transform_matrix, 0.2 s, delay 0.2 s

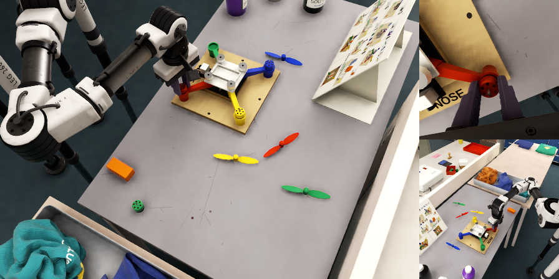R 545 48 63, 0 0 -100, -25 -97 0, 24. Base. Camera 965 -440 896, -29 40 -87, 87 48 -7
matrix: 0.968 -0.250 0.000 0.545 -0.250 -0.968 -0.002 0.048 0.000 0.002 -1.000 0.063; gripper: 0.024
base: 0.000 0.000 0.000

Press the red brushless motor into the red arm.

matrix: 0.966 -0.259 0.001 0.546 -0.259 -0.966 -0.001 0.048 0.001 0.001 -1.000 0.047; gripper: 0.000
